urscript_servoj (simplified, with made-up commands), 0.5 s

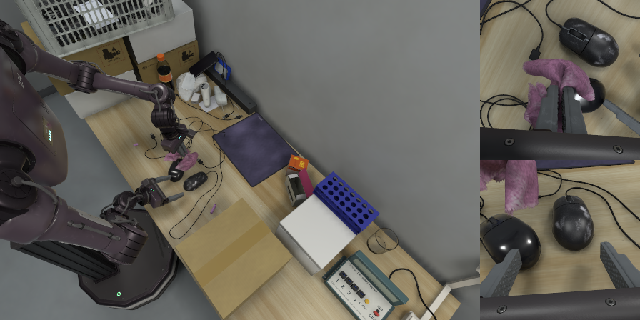R joints 27 13 -127 68 70 -45 -120, 358 -6 36, 86 20 -48, 23 -97 1, 88. L joints 25 24 -45 90 -74 -56 67, 437 72 128, 15 -12 -98, -76 -65 -4, 5. Torso joints 876. Base. Camera 360 -566 1080, 24 46 -85, 91 -42 3
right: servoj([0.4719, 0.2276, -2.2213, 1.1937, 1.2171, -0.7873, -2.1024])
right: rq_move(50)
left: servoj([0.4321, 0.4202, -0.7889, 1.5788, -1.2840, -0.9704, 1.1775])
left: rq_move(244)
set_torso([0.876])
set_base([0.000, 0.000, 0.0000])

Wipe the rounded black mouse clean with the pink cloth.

right: servoj([0.4886, 0.3605, -2.1460, 1.3447, 1.1825, -0.6973, -2.1758])
right: rq_move(54)
left: servoj([0.4319, 0.4215, -0.7886, 1.5795, -1.2839, -0.9693, 1.1760])
left: rq_move(245)
